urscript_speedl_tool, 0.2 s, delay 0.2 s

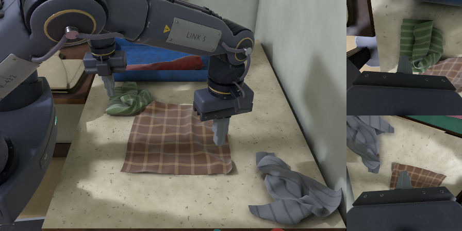R 100 492 593, 0 100 0, -95 0 -32, 0. L -183 562 891, 5 100 0, 100 -5 -1, 0. Base. Camera 611, 0 59 81, 100 0 0

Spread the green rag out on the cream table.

speedl(in_tool([0.000, 0.000, 0.000, 0.00, 0.00, 0.00]), a=5) # right
rq_move(247) # right
speedl(in_tool([0.000, 0.003, 0.039, 0.00, 0.00, 0.00]), a=5) # left
rq_move(248) # left
set_base([0.000, 0.000, 0.00])
